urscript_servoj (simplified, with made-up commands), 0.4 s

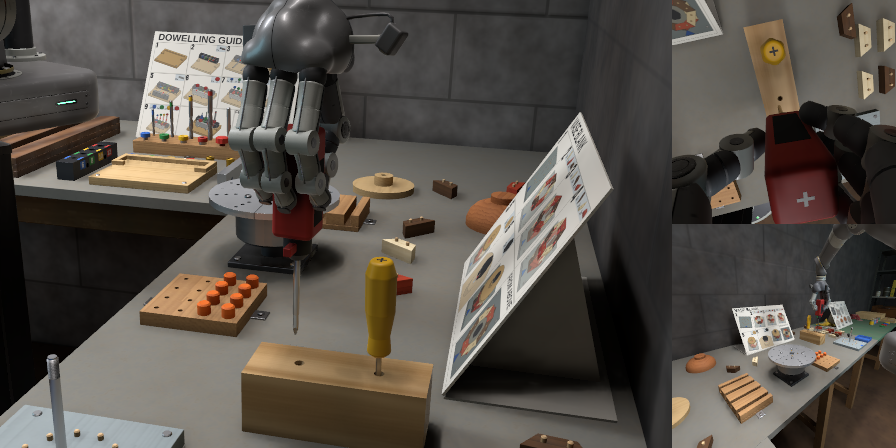R joints -16 49 -35 65 1 79 42, 770 -53 264, 9 -8 -99, 17 -98 10, 38, tips 0 -26 175, 30 22 177, 0 35 180, -30 21 177. Torso joints 785. Camera 1241 -630 478, -57 76 -33, 80 61 3
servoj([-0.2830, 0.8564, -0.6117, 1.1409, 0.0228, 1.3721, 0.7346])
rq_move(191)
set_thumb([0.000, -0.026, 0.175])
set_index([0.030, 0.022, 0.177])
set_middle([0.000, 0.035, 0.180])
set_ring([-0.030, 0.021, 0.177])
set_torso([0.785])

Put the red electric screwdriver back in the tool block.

servoj([-0.2641, 0.8858, -0.5942, 1.1309, 0.0437, 1.3315, 0.7191])
rq_move(217)
set_thumb([0.000, -0.019, 0.173])
set_index([0.030, 0.023, 0.178])
set_middle([0.000, 0.022, 0.177])
set_ring([-0.030, 0.023, 0.177])
